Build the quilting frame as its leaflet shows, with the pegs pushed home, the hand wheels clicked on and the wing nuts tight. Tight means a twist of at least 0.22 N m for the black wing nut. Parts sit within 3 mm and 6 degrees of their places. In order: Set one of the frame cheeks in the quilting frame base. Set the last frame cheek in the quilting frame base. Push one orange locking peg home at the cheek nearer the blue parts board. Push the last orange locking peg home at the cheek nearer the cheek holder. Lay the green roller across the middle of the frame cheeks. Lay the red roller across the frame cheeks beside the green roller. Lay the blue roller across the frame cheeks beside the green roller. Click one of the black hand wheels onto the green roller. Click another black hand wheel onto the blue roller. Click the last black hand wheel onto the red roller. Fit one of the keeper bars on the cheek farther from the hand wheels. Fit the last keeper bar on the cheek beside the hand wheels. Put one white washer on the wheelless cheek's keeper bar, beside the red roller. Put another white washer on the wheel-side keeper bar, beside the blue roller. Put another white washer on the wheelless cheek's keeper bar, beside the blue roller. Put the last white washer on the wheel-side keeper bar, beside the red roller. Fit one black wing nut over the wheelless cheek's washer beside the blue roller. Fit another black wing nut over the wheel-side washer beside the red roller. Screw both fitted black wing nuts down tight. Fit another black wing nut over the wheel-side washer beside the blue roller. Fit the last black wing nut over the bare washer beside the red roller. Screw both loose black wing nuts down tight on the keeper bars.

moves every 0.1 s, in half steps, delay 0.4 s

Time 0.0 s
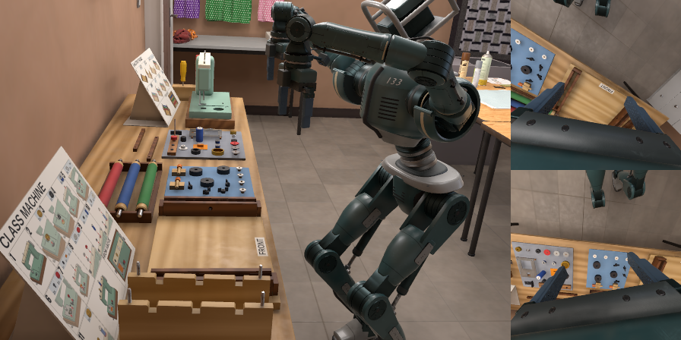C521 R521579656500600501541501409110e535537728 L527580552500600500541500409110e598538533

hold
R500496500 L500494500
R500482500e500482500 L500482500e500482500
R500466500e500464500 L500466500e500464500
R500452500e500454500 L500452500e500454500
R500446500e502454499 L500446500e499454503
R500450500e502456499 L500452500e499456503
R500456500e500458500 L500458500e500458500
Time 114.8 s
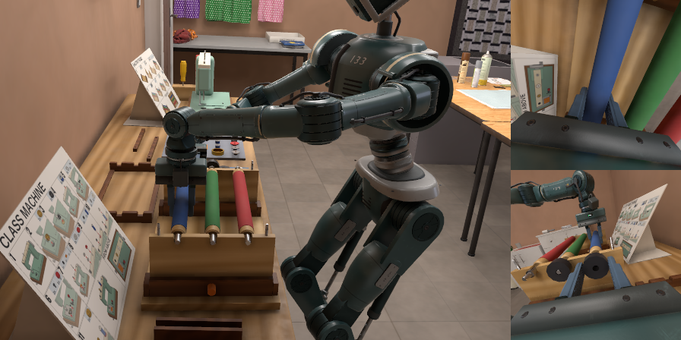C521 R459621570509500400400499491043e506599673 L464627512500600500600500509031e533560485

R501500497 L499500503
R501500493 L500500504
R503500488 L500500509
R503498483 L499500512
R504498476 L499500518
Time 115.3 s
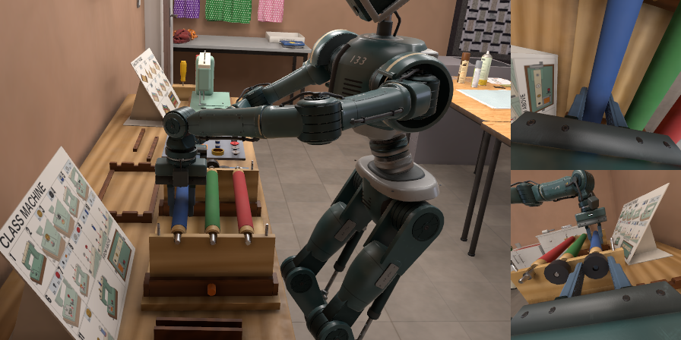C521 R459621569509499400400499491043e506599672 L464627512500600500600500509031e533560485

R505498472 L497500523
R507498468 L497500528
R507498468 L498500529
hold
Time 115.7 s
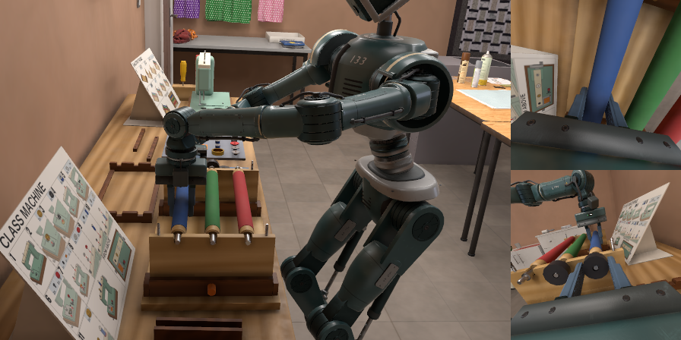C521 R459621568509500400400499491043e506599672 L464627512500600499600500510031e533560486

hold
hold
R508500474 L497500528
R508500479 L498500525
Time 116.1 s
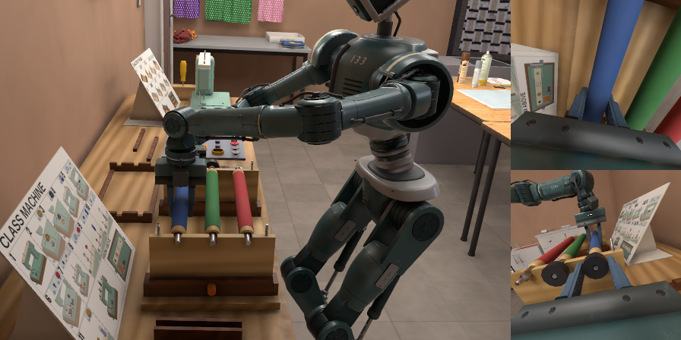C521 R459621567509500400400499491043e506599671 L464627511500600498599500510031e532560486

R506500489 L499500518
R505498496 L501500511
R504498500 L500500504
R502498504 L500500500
R502500504
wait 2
L500500500
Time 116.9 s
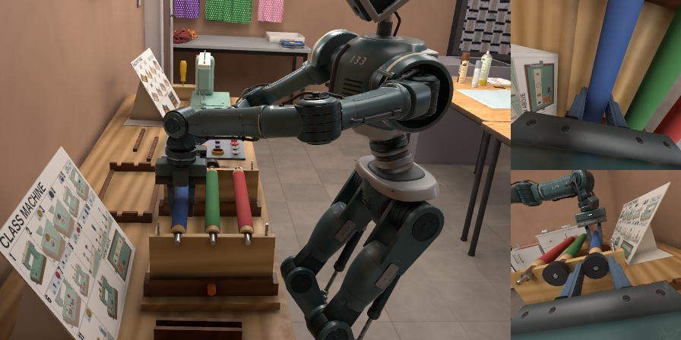C521 R459621568509500400400499491043e506599672 L464627512500600499600500510031e532560486

R503500501500500500510 L501500502503500501515
R503500501500500500506
hold
R498500501
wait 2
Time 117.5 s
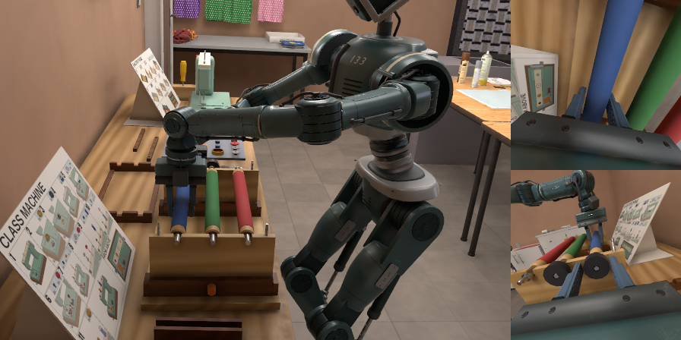C521 R459621568509500400400499491050e506599672 L464627512500600499600500509041e533560486

hold
R498500514 L500488500
R497500532503500501507 L500472500
R504506557515498513500e505470548 L500448500
R513514576527496530500e507450569 L500436500
R520520588540492545500 L500444500
